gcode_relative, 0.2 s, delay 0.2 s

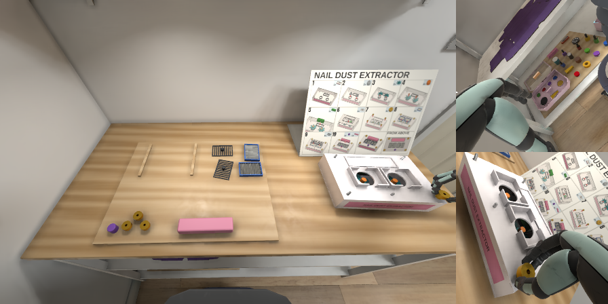R 395 -590 883, 0 0 -100, 89 45 0, 17, tips 13 24 104, 20 53 105, 6 54 105. L 70 331 469, 0 0 -100, -100 0 0, 81, tips 13 10 103, 18 -89 104, 3 -89 105. Base. Head 0 38. Camera 174 -1 1309, 66 0 -75, 0 -100 0

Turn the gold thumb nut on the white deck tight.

T1 G91 G1 X0.0 Y-0.7 Z0.5 A-0.4 B-0.4 C-16.6 S1.5
